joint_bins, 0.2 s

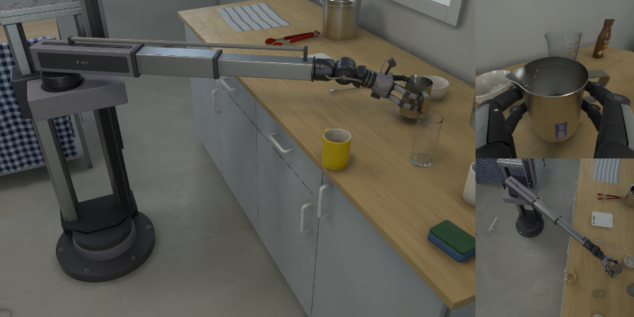R joints -57 270 299 6 -18 84, 750 1076 85, 50 81 -31, 85 -52 0, 76, tips 18 -47 147, 18 46 147, -18 47 147, -18 -48 147. Torso joints 692. Camera 1824 69 792, -78 28 -56, 36 93 -4

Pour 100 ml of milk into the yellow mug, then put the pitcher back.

128 128 128 128 128 128 124 128 128 128 128 128 128 128 128 128 128 128 128 128
